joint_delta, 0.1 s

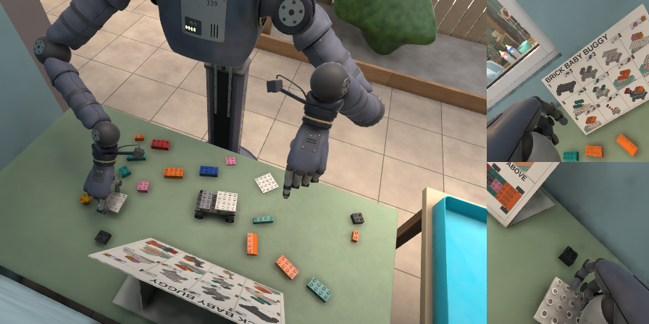R joints 39 43 -77 101 13 -57 71, 504 -168 33, 0 0 -100, 100 7 0, 36, tips 15 12 112, 16 81 112, 6 45 63, -10 43 57, -22 41 51. L joints 17 52 4 133 51 -100 31, 444 328 333, 0 0 -100, -100 0 0, 48, tips 15 -4 124, 15 -90 125, 6 -44 74, -10 -40 66, -21 -39 59. Torso joints 756. Base. Camera 831 290 883, -58 -11 -81, -29 96 8

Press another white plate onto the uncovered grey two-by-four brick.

R512467499549499424504485t501514498i502486497m500499501r500500500l500500500 L498500501499499502499500t500500500m500500500r500500500l500500500 B500500500
